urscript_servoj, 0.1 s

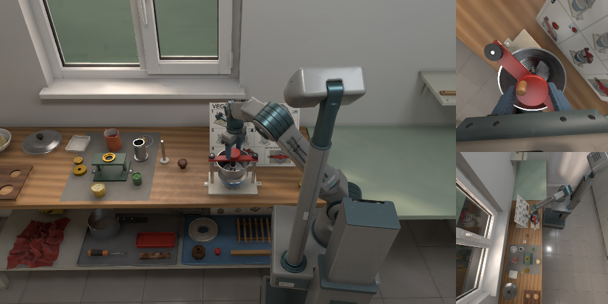R joints -85 40 -50 100 37 57 143, 393 396 195, 0 1 -100, 85 -53 0, 58. Torso joints 498. Base. Camera -811 312 1272, 74 7 -67, 10 -99 1
servoj([-1.4842, 0.7051, -0.8728, 1.7445, 0.6420, 0.9956, 2.4974])
rq_move(120)
set_torso([0.498])
set_base([0.000, 0.000, 0.0000])

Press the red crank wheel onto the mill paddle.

servoj([-1.4743, 0.7236, -0.8589, 1.7456, 0.6535, 0.9814, 2.4910])
rq_move(143)
set_base([0.000, 0.000, 0.0004])
